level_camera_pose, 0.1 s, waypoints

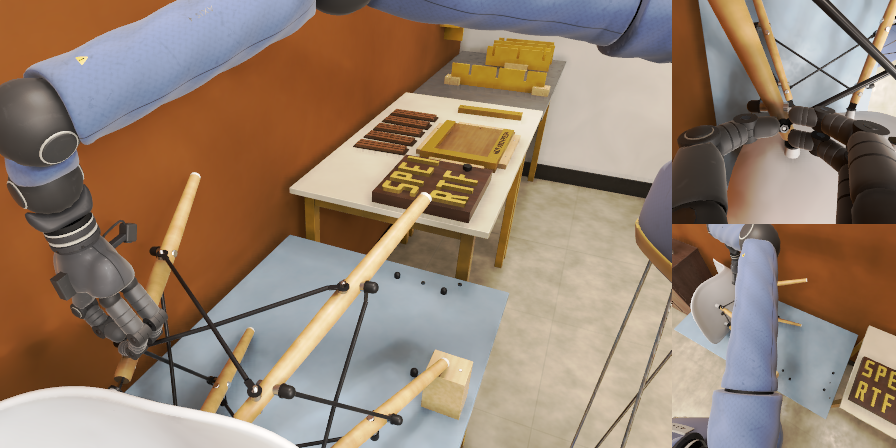R -298 533 562, 15 99 3, 88 -11 -47, 9, tips 0 -16 159, 15 14 160, -15 16 161. Base. Camera 889, 0 51 86, 100 0 0
R425633390515599503588489453009t500500500i500500500m500500500 B500500500

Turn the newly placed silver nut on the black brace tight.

R424633391509599512597489520009i500500499
